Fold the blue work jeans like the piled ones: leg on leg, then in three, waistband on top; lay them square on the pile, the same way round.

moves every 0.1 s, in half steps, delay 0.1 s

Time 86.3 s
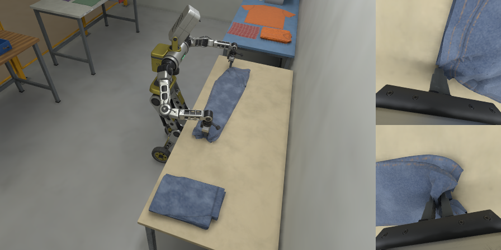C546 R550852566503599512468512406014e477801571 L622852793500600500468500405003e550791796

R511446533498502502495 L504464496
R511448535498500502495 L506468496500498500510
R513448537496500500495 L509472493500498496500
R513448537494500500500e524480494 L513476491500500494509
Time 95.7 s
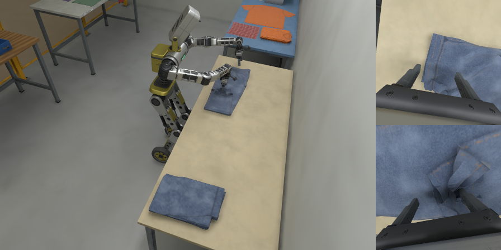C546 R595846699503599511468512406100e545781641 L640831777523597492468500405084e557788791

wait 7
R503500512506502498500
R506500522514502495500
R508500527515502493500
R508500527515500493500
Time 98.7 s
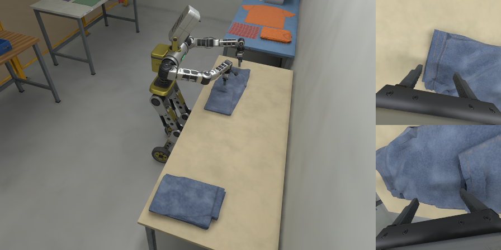C546 R600833714512593534470536412097e545779641 L641835778512599494468498405076e562788785

R486458447488500505500 L502514504500500506500
R482462431488500505500 L502514504500500506500
R477464416488500505500 L504512504500500504500
R474468406488500505496 L502510502500500504500
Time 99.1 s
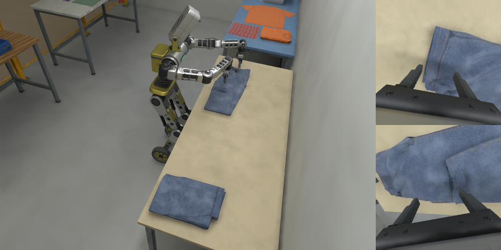C546 R597823703510596527469528409097e546772633 L641839779506600494468497405076e566787781

R471472398488500505500 L502510502500500506500
R469476394488500505496 L502510502500500506500
R467480392488500505500 L502510502500500504500
R467486392488500505500 L500508502500500504500
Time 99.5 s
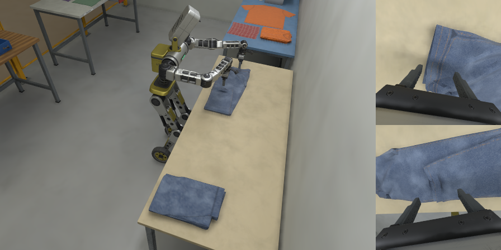C546 R591817682507598518468520407092e544768615 L642841779502600494468495405076e569786777

R469492398488500505500 L500510502500500506500
R470496404488498503497 L500510500
R470500410490500501500 L500510500
R473500414492500497500 L500510500
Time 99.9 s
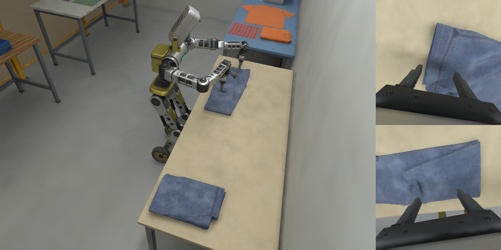C546 R584814660505599510468511406089e537766598 L642843780499600495468495405076e571785773

R475500416494500497500 L500512500
R475500416494500497500 L500512500
R473502416494500495500 L500510500
R471502416494500495496 L500510500
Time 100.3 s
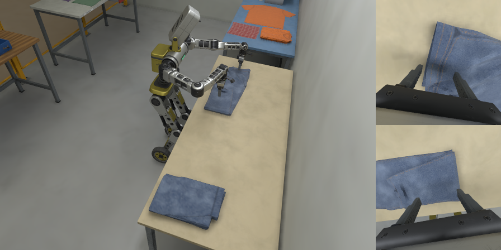C546 R578814642507600505468507405089e527765585 L642845780499600495468495405076e571785772

R471504416496500496500 L500512500
R473504416496502496500 L500512500
R473504416494502495500 L500510500
R473504416494500495500 L500510500
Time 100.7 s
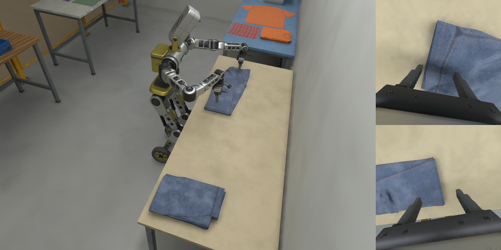C546 R572815624511599502468505405085e513765573 L642848780499600495468495405076e571786772

R471506416494500495500 L500510500
R471508416494500495496 L500510500
R471508414494500495500 L500510500
R471508418496500496500 L500510502
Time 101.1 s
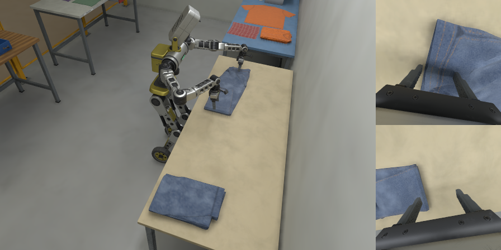C546 R566816605516599497468502405081e498766566 L642850780499600495468495405076e572786771

R476508434496502496500e443492485 L500508502
R482506451e459492491 L502506500
R490504475498500498500
hold
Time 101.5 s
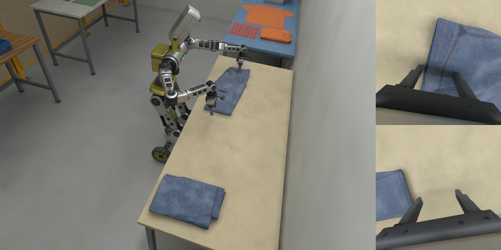C546 R561817591519598494468500405081e486765562 L642852780499600495468495405076e572786769

hold
hold
hold
hold
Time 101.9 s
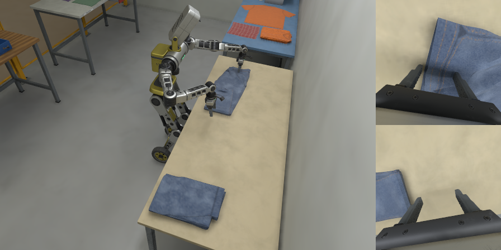C546 R560818590519598494468500405081e485766562 L642852780499600495468495405076e573786769

L500504500
L500508500
L500508500
L500508500
hold
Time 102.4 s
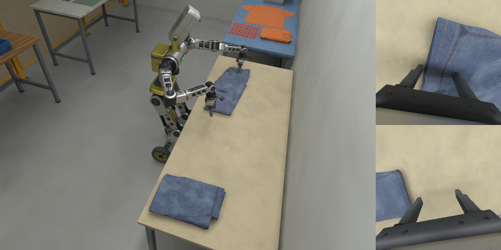C546 R560818590519598494468500405081e485766562 L642853780499600495468495405076e573785768

hold
R502500500 L500506500
L500508500
L500508500502502502500
hold
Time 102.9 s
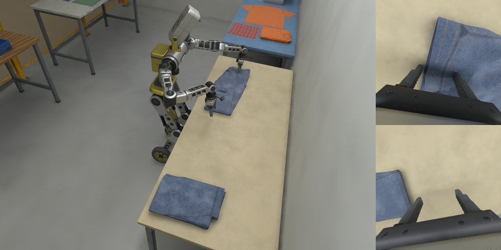C546 R560818590519598494468500405081e485766562 L642853780499600494468494405076e573785767

hold
hold
hold
L500508500500500500500
L498510500
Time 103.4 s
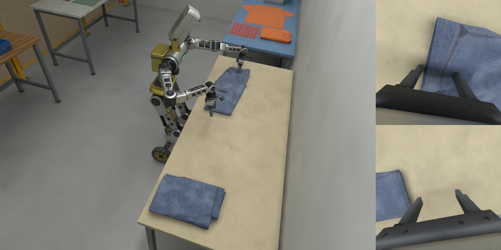C546 R560818590519598494468500405081e485766562 L642853780498600494468494406076e574784765

L498508500500500502500
L498508500500500502500
L498510498500500502494
L498512496500500500500
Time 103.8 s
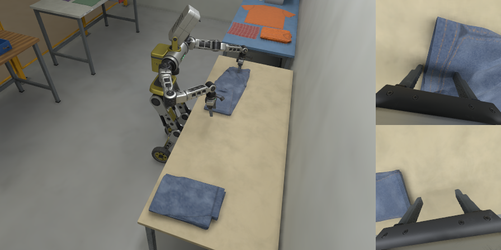C546 R560818590519598494468500405081e485766562 L642853780498600493468493406075e575783764

L500512496500500500490
L498510494498500502490
L498510494498500502495
L497512492
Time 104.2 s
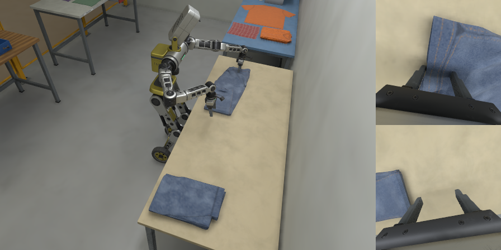C546 R560818590519598494468500405081e485766562 L642853779498600492468492406058e575783764

L497510490498500500492
L495510488
L495510492498500500493
L495510492498500502500
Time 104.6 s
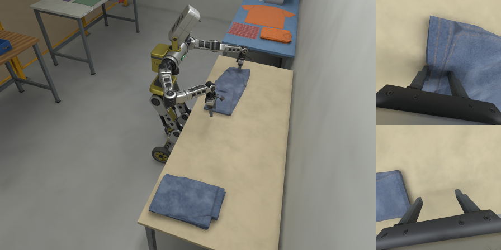C546 R560818590519598494468500405081e485766562 L641853777498600491468491406044e574785767

L495510492498500502492
L495510490496500502500
L495510492496500502493
L497510490496500502500
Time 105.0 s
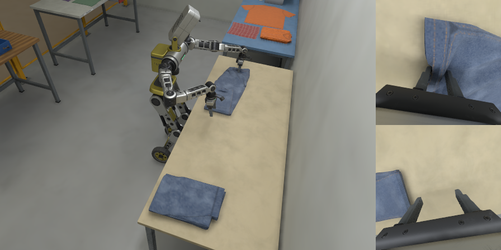C546 R560818590519598494468500405081e485766562 L640853775497599488468487406030e573786767

L497510492496500502493
L497508490494500502500
L495508492494500502492
L495508492494500502500
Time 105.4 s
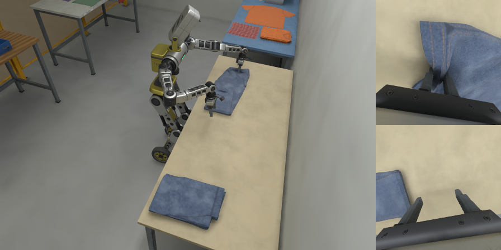C546 R560818590519598494468500405081e485766562 L640853774495599484468483407017e574785766

L498510494498500502492
hold
hold
hold
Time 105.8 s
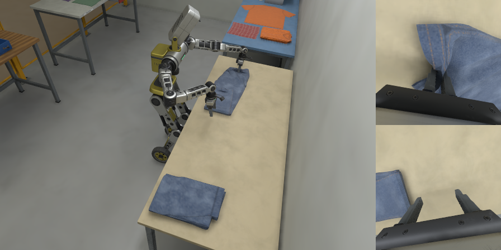C546 R560818590519598494468500405081e485766562 L640853773494598482469482407013e575784764

L498510500500500500493
hold
L498510500500500500494
L498510498500500502494
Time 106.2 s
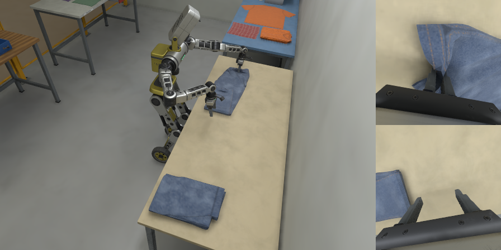C546 R560818590519598494468500405081e485766562 L640853773495598482468481407012e574784765

L498510500500500502494
hold
L500510500
hold
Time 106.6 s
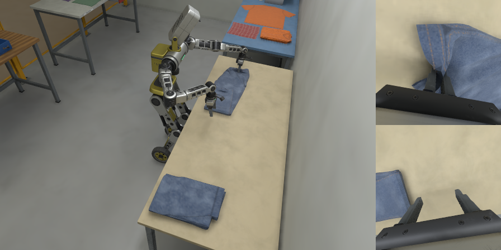C546 R560818590519598494468500405081e485766562 L640853773494598482469481407012e575783764

hold
hold
R500500498 L498500494502500500500
R498500494 L495488486
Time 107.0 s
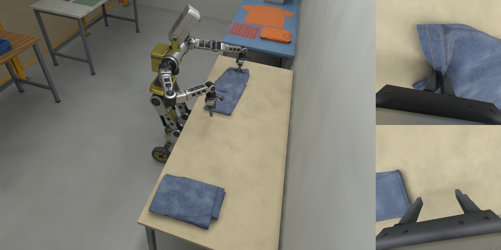C546 R560818590519598494468500405081e485766562 L640853773494598482469481407012e575783763

R493500491 L490472479502500500500
R491500485 L487454469504500500500
R491500483 L485444463504502500500
R491500483 L485444461504502500500
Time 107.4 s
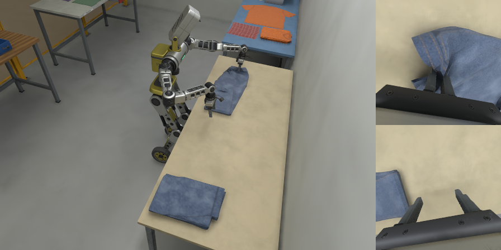C546 R559818587519598494468500405081e483766562 L638846768495599485468484406011e569789774

R491500485 L485446459504500500500
R491500485500500502500 L485446459506500500500
R491500485 L485446459506500500500
R493500487 L486448457504500500500
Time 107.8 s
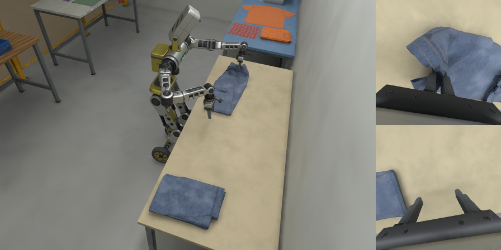C546 R557818584519598494468500405081e480765561 L635835760496599488468488406011e566789778

R491500487 L486448455504500498500
R491500487 L486448453506500498500
R491500487 L484452453506500500500e508476499
R493500489 L484454453506502500500e510462503
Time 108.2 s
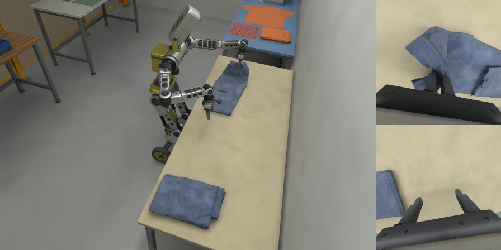C546 R555818581518598494468500405081e477765561 L631823749497600493468492406011e567787778

R493500489 L484456453504502498500e510466501
R491500489 L484460449504500498500e512470495
R491502489 L482462447506500498500e513464493
R493500489 L482462447506500498500e513462491
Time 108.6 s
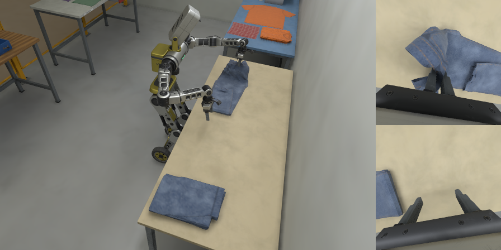C546 R553818579518598494468500405081e474765561 L628814739499600497468496405011e570780778

R493500489 L482464447504500498500e515462487
R493500489 L483466445504500498500e515464483
R493500489 L483466443506500498500e516462477
R493500489 L481466441506500498500e516458475
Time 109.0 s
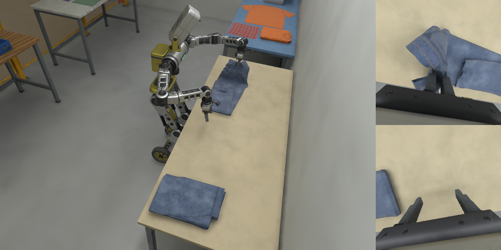C546 R552818576518598494468500405081e472765561 L624806727501600500468500405011e573772775

R493500491 L479468442506500498500e516456473
R493500491e498502500 L479470442506500498500e514456471
R493500491e490498501 L479472440e511454467
R493502491 L479474440504500498500e513458461
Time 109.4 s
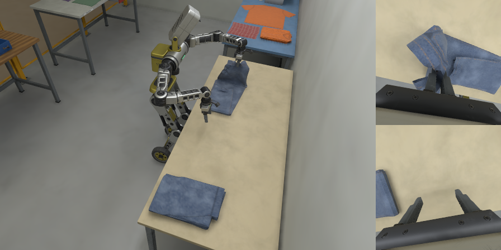C546 R550818574518598494468500405081e470765561 L619800714503600505468505405011e576763769

R495500492 L482480447506500498500e509472465
R496500494 L487484459e507480469
L492490477e503486484
hold
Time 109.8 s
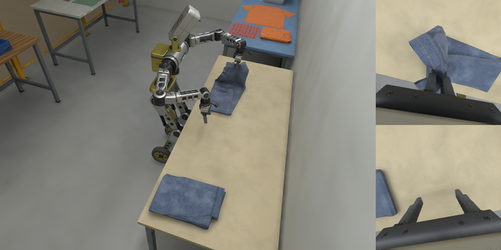C546 R549818572518598494468500405081e469765561 L616796704504600507468508406011e578756762

hold
hold
hold
hold
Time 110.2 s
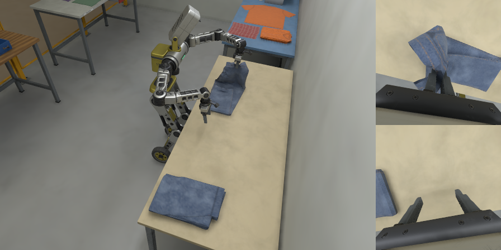C546 R549818573518598494468500405081e469765561 L615796704504600507468508406011e578755761

L500500500502500498500
hold
hold
hold
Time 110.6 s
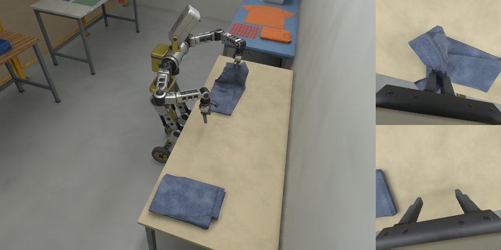C546 R549818573518598494468500405081e469765561 L615796704504600508468509406011e578755761

hold
hold
hold
L497500486
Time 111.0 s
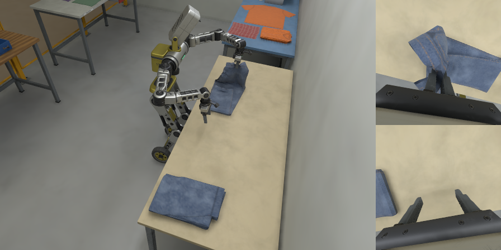C546 R549818573518598494468500405081e469765561 L615796704504600507468509406011e578755761

L492504471
L484510453504502498500
L481514441
L479516436504500498500
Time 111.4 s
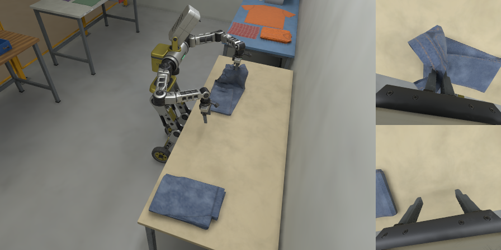C546 R549818573518598494468500405081e469765561 L614797698505600508468510406011e579756757

L481518437
L481520439502500498500
L481522441502500496500
L479524444504502496500
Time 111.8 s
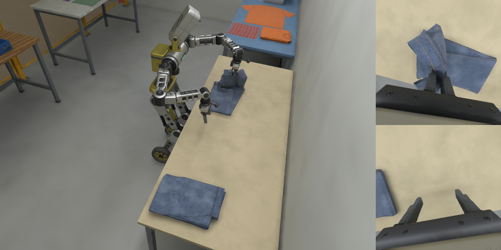C546 R549818573518598494468500405081e469765561 L609802683507599511468512406011e581757746

L479524444
L481526443502500498500
L481528445504500498500
L482530447504500498500
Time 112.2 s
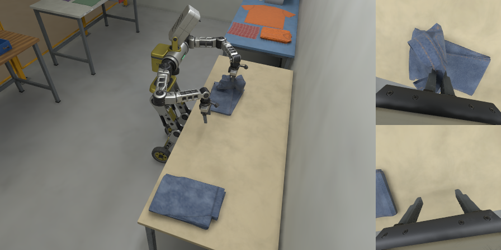C546 R549818573518598494468500405081e469765561 L605807672508599512468514406011e581759734

L482534447502500496500
L484538447502500496500
L484540449504502498500
L484542451504502498500
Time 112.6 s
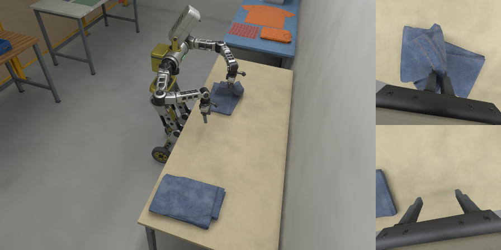C546 R549818573518598494468500405081e469765561 L601816659510598515468517407011e579762723

L482544453502500496500
L484546455502500496500
L486546455
L484548457
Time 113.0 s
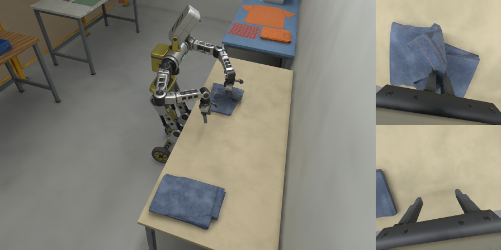C546 R549818573518598494468500405081e469765561 L597826649512598517468520407011e575767712

L487550459
L487552463
L487552465
L490544471
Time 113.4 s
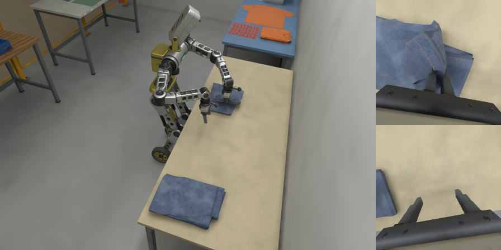C546 R549818573518598494468500405081e469765561 L594837641512598517468520407011e569773702

L494532480
L497516490
hold
hold
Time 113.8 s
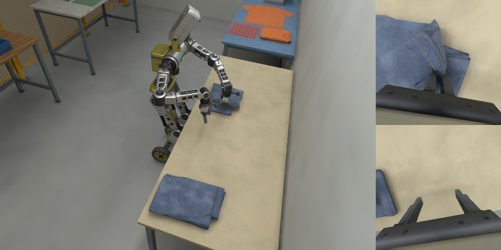C546 R549818573518598494468500405081e469765561 L593843637513598517468520407011e564777696

hold
hold
L495504490500500502500
L491510483500498506500
L490512481501498508500
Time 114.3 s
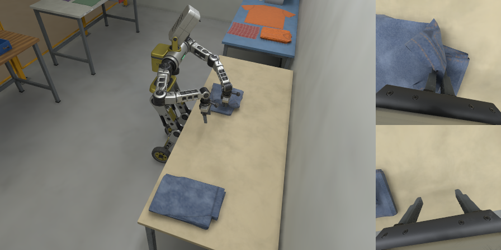C546 R549818573518598494468500405081e469765561 L593843636511598517468520407011e564777695

L493510487499498510500
L495506492
hold
hold
